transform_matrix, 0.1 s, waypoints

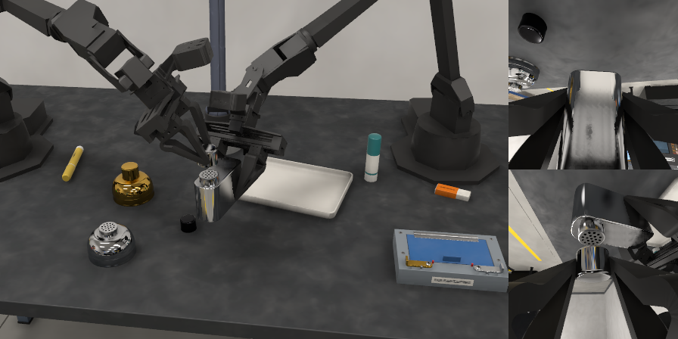R 375 19 192, 5 64 -77, -100 4 -3, 31. L 332 41 97, 68 -27 -69, 38 92 2, 39. Camera 1107 123 602, -86 -4 -52, -4 100 -2
right matrix: -0.015 -0.999 0.045 0.375 -0.770 0.041 0.637 0.019 -0.638 -0.025 -0.770 0.192; gripper: 0.031
left matrix: -0.629 0.381 0.678 0.332 0.272 0.925 -0.267 0.041 -0.728 0.017 -0.685 0.097; gripper: 0.039

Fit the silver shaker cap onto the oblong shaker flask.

right matrix: -0.016 -0.999 0.049 0.377 -0.771 0.043 0.635 0.021 -0.636 -0.028 -0.771 0.184; gripper: 0.026
left matrix: -0.628 0.379 0.680 0.332 0.273 0.925 -0.263 0.042 -0.729 0.020 -0.685 0.098; gripper: 0.035
